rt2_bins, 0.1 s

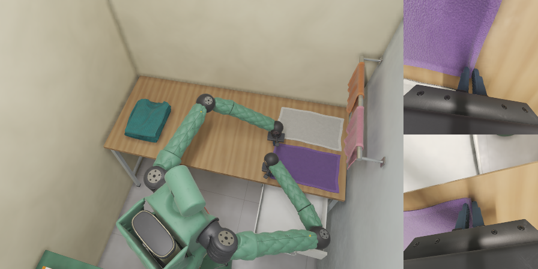R 685 -92 835, 4 -8 -100, -50 86 -9, 9. L 890 33 835, 4 -8 -100, -50 86 -9, 9. Base. Camera -103 -501 2698, 31 44 -84, 72 -69 -10

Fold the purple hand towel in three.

0 128 127 128 128 128 128 242 129 128 128 128 128 128 241 128 128 128
